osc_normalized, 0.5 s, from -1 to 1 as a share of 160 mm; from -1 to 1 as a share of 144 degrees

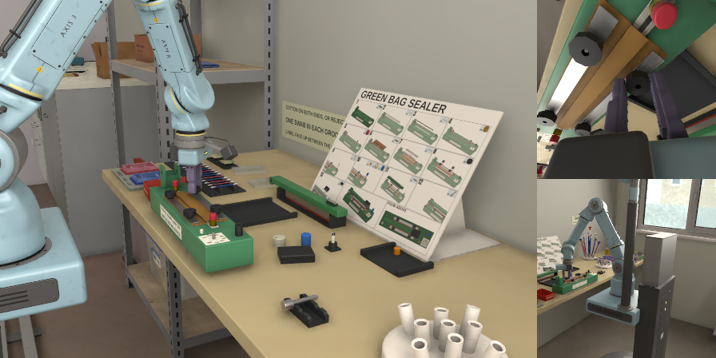R 438 68 82, 0 0 -100, 65 76 0, 23. Base. Camera 79 -977 417, 44 85 -28, 89 -46 0

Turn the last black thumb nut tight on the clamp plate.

[-0.021, 0.069, -0.001, 0.002, 0.001, -0.427, 1.00, 0.000, 0.000, 0.000]
